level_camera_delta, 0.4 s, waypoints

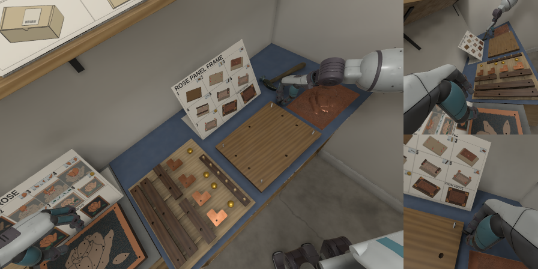R 282 764 639, -22 97 -12, -49 -1 87, 4, tips 21 46 153, 29 70 155, 6 70 155. L -440 498 29, 0 100 0, -35 0 -94, 36, tips 21 -30 153, 30 -87 154, 6 -86 154. Base. Camera 1607, -14 84 53, 99 16 0

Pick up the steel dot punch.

R500456500500500500496t502515495i500489496m500495498 L500500500t500500499m500500500 B500500500
